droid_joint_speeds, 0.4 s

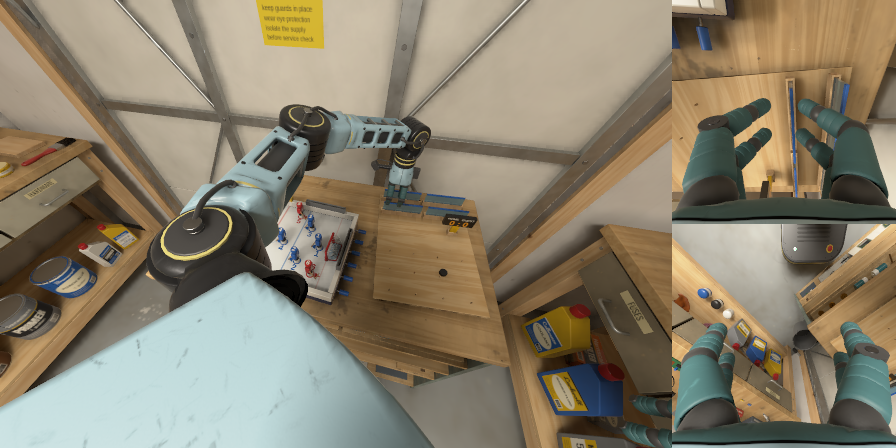R joints -18 134 35 127 -51 73 142, 358 -202 289, 0 0 -100, 0 100 0, 112, tips 19 -66 131, 19 66 131, -19 66 131, -19 -66 131. L joints 89 46 -106 59 -82 76 50, 574 381 94, -1 0 -100, 78 62 -1, 27, tips 19 22 131, 19 -21 131, -19 -22 131, -19 21 131. Torso joints 768. Base. Head 53 50. Camera 100 63 604, 38 52 -77, 80 -60 0

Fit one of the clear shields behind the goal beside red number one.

[0.01, 0.00, 0.00, 0.01, 0.00, 0.00, 0.00, 0.00, 0.000, 0.000, 0.000, 0.000, 0.000, 0.000, 0.000, 0.000, 0.000, 0.000, 0.000, 0.000, -0.08, -0.26, 0.04, -0.39, 0.05, 0.01, 0.00, 0.76, 0.000, 0.000, 0.000, 0.000, 0.000, 0.000, 0.000, 0.000, 0.000, 0.000, 0.000, 0.000, 0.000, 0.000, 0.000, 0.000, 0.00, 0.00]
